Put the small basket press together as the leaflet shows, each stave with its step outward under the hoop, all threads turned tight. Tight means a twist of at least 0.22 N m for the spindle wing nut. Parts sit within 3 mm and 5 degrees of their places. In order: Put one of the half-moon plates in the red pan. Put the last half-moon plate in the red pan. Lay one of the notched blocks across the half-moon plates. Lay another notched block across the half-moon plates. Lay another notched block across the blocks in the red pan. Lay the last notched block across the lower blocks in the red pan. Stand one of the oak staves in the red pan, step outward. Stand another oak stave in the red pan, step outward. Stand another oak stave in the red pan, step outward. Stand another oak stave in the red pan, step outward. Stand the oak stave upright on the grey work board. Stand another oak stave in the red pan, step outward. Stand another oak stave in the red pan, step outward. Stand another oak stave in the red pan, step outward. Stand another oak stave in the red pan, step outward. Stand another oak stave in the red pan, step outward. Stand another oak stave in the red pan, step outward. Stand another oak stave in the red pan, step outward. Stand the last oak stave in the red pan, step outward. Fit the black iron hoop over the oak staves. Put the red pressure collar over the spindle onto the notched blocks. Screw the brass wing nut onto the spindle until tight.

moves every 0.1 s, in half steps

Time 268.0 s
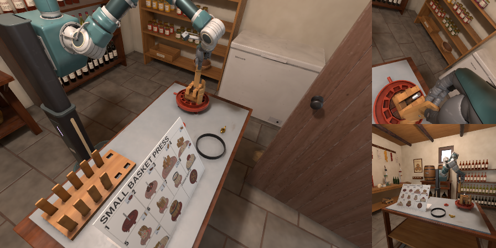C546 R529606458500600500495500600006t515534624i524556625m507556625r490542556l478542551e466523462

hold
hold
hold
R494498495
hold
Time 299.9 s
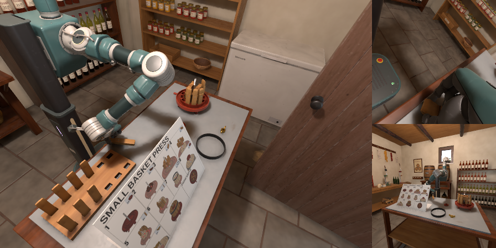C546 R427675389500600500501500600013t515525625i516563626m506544567r490541560l478540554e485581400

R504472500
R506470501
R510466501
R514462501
R518462502
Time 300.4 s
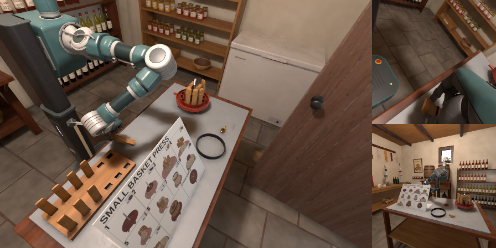C546 R429666389500600500501500600013t515525625i516563626m506544567r490541560l478540554e487576405

R522462502
R528462503
R532464501
R536468501
R538470500
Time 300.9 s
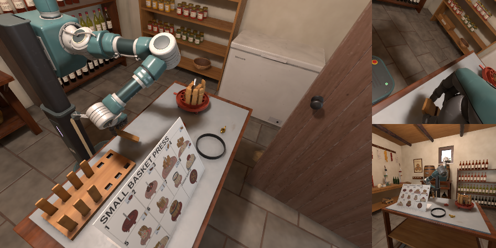C546 R436657389499600500501500600013t515525625i516563626m506544567r490541560l478540554e490570413

R538470500
R538472500
R532472501
R524472502
R514476501
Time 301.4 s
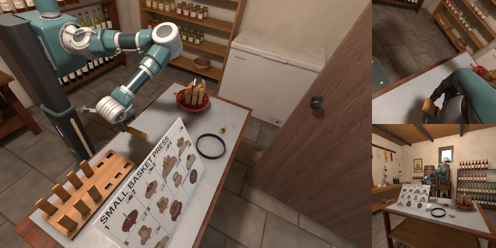C546 R447649389499600500501500600013t515525625i516563626m506544567r490541560l478540554e491564422

R508484501
R504492500
hold
hold
hold
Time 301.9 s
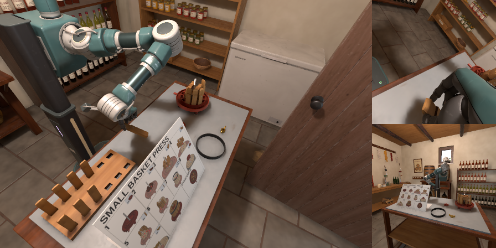C546 R448647389500600500501500600013t515525625i516563626m506544567r490541560l478540554e491563423

hold
hold
R496500500
hold
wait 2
Rt501507498i500494498r499501500
